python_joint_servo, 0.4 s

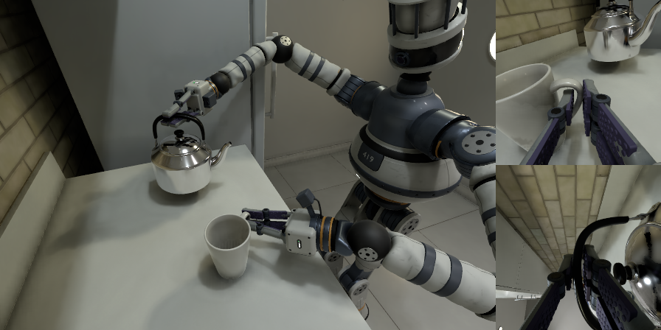R joints 134 31 39 77 -109 25 -35, 628 -101 235, 69 72 -5, -5 -2 -100, 12. L joints 54 58 134 112 -111 -24 172, 519 141 77, 73 -66 -20, -69 -70 -19, 11. Torso joints 443. Camera 634 496 483, -26 -78 -57, -94 33 -2
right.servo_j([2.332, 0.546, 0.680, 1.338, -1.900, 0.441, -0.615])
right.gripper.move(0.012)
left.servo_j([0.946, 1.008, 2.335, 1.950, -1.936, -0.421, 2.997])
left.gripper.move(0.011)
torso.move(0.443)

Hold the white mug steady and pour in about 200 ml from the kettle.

right.servo_j([2.302, 0.386, 0.657, 1.156, -1.905, 0.459, -0.479])
right.gripper.move(0.000)
left.servo_j([0.943, 1.009, 2.332, 1.946, -1.925, -0.418, 2.993])
left.gripper.move(0.008)
